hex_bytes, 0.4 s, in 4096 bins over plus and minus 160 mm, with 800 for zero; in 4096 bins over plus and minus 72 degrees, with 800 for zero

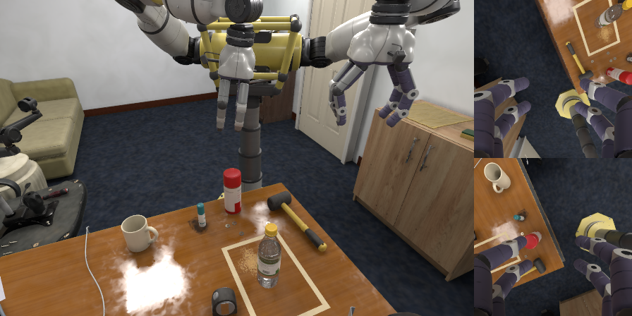R -29 378 881, -14 99 2, 2 -2 100, 105, tips 29 -69 235, 29 62 234, -29 62 234, -29 -62 234. L 362 313 733, 0 100 0, -100 0 7, 110, tips 29 71 234, 29 -65 234, -29 -65 234, -29 64 234. Camera 721, -1 53 85, 100 1 0

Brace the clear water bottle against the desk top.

66948A8918978CC56A81080080080380087A80D80087A80D80078680D7FF7FE800800800800739800800800800800800800800800800800800
